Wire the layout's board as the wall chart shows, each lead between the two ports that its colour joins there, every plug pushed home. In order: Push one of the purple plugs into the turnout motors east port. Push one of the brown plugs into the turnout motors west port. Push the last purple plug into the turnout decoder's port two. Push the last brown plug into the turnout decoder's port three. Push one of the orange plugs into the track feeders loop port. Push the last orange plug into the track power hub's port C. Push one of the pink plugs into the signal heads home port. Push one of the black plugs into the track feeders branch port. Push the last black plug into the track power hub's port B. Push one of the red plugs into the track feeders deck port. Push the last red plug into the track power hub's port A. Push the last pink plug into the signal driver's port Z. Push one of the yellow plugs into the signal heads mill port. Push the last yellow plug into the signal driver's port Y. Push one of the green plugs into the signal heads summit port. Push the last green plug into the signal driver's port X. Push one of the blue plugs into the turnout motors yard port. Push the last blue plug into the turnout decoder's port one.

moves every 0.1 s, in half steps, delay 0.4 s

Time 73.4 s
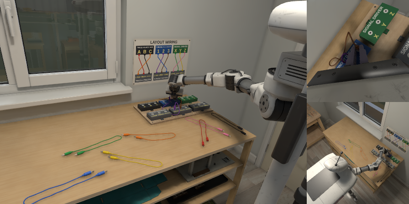C523 R547633586517574564597500474011e604566493

hold
R500504500
hold
R500508500
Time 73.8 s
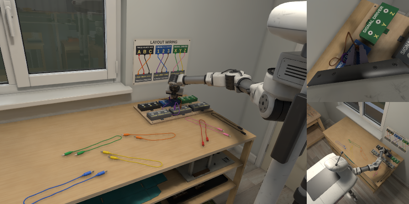C523 R547633586517575564597500474011e604566494

R501516502
R501524502
R501530502
R501532502
hold
R500522500
R502512499
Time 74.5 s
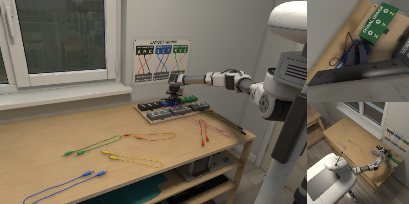C523 R547633586517575564597500474011e604566493

R502508499
hold
R500506500
hold
